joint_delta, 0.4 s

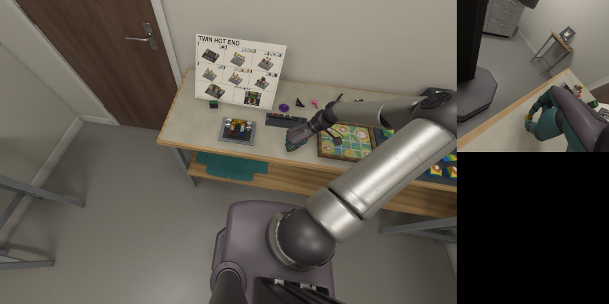R joints 44 62 34 91 -3 60 -130, 452 -62 39, -1 2 -100, -40 92 2, 3, tips 15 33 124, 16 58 125, 7 44 64, -10 41 57, -21 41 51. Torso joints 774. Base. Camera 6 161 790, 46 7 -88, 14 -99 0

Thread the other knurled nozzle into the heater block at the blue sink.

R401464543487516522573497t501516495i502485494m500501499r499501499l500500500 B500500500
